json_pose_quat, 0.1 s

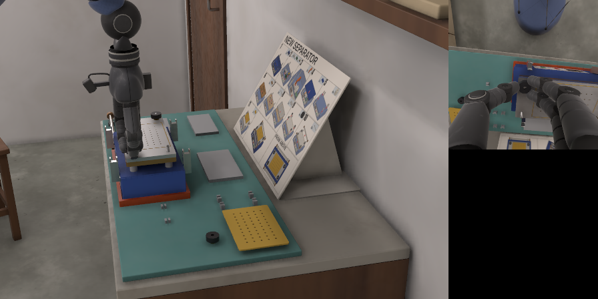R 587 -85 135, 0 0 -100, -8 100 0, 13, tips 0 -19 176, 15 17 177, -15 16 178. Base. Camera 577 -1286 650, 15 90 -41, 98 -18 -2
{"arm": {"position": [0.587, -0.085, 0.135], "rotation": [0.001, 0.041, -0.999, 0.002], "gripper": 0.013, "thumb": [0.000, -0.019, 0.176], "index": [0.015, 0.017, 0.177], "middle": [-0.015, 0.016, 0.178]}, "base": [0.000, 0.000, 0.000]}

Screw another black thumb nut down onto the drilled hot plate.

{"arm": {"position": [0.584, -0.084, 0.135], "rotation": [0.002, -0.172, -0.985, 0.000], "gripper": 0.000, "thumb": [0.000, -0.011, 0.173], "index": [0.015, 0.012, 0.176], "middle": [-0.015, 0.011, 0.176]}}
